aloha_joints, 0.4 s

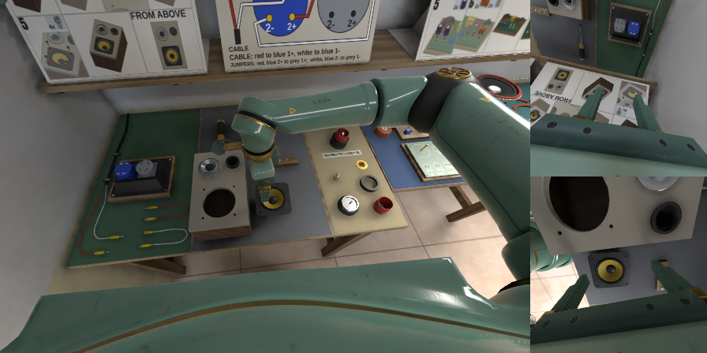R joints 84 16 -98 104 -135 99 -38, 392 -13 138, 2 0 -100, 99 14 2, 110. L joints 120 -5 87 56 -45 -130 -3, 578 422 473, 23 -11 -97, 3 99 -11, 53. Torso joints 359. Base. Head -5 59. Camera 126 -6 597, 51 -4 -86, -9 -100 0
[2.086, -0.095, 1.525, 0.974, -0.790, -2.267, -0.060, 0.49, 1.473, 0.273, -1.705, 1.812, -2.354, 1.726, -0.671, 1.00, 0.359, 0.000, 0.000, 0.000, -0.085, 1.036]

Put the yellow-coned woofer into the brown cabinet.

[2.085, -0.096, 1.524, 0.977, -0.790, -2.266, -0.061, 0.49, 1.348, 0.392, -1.753, 1.877, -2.459, 1.652, -0.492, 1.00, 0.359, 0.000, 0.000, 0.000, -0.085, 1.036]
